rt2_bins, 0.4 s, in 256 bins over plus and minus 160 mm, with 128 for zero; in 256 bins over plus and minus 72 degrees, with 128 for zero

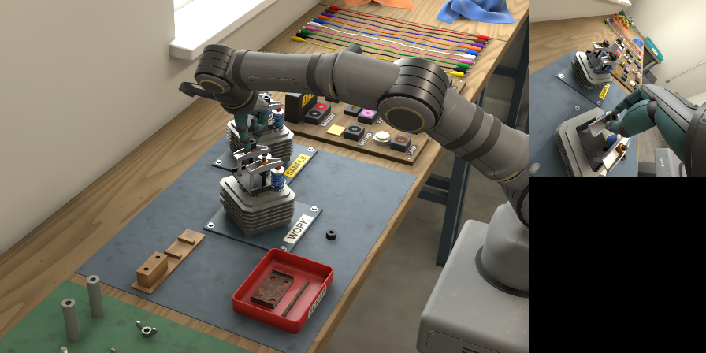R 560 -5 156, 0 0 -100, -18 -98 0, 5, tips 12 27 104, 14 51 105, 5 38 53. Base. Camera 9 1082 887, 36 -75 -55, -90 -44 2

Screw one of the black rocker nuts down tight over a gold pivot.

0 128 128 128 128 128 147 255 126 116 132 126 140 132 128 128 128 128 128 128
